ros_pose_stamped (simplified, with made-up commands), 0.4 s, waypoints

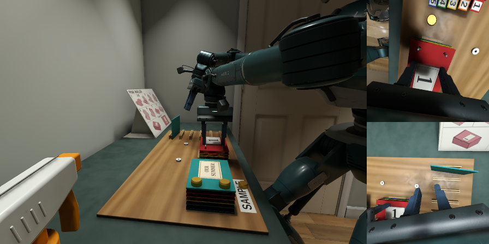R 437 -315 802, 37 -2 -93, -5 -100 0, 31. L 384 -129 705, -1 -1 -100, 95 -30 0, 51. Base. Camera 578 390 887, -17 -96 -21, -98 17 0
right_pose: {position: {x: 0.4370, y: -0.3148, z: 0.8018}, orientation: {x: 0.982, y: -0.025, z: 0.188, w: 0.005}}
right_gripper: {position: 0.0310}
left_pose: {position: {x: 0.3842, y: -0.1293, z: 0.7053}, orientation: {x: 0.807, y: 0.590, z: -0.005, w: 0.002}}
left_gripper: {position: 0.0514}
base: {forward: 0.0000, left: 0.0000, turn_left: 0.000}

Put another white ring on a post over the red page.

right_pose: {position: {x: 0.4373, y: -0.3133, z: 0.7978}, orientation: {x: 0.982, y: -0.029, z: 0.188, w: 0.006}}
left_pose: {position: {x: 0.3868, y: -0.1277, z: 0.7082}, orientation: {x: 0.807, y: 0.590, z: -0.005, w: 0.002}}
left_gripper: {position: 0.0608}
